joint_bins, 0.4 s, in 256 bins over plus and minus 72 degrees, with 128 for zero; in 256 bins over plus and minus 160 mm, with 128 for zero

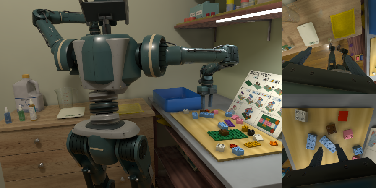R joints 85 68 -105 91 -92 72 -18, 448 -410 79, -1 0 -100, 68 -74 -1, 41. L joints -20 134 40 108 132 -88 41, 380 260 402, 0 0 -100, 0 -100 0, 110. Torso joints 447. Base. Camera -897 -471 465, 92 32 -23, 32 -95 -4

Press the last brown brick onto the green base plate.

123 112 130 108 131 125 120 95 128 128 128 128 128 128 128 255 128 128 128 128
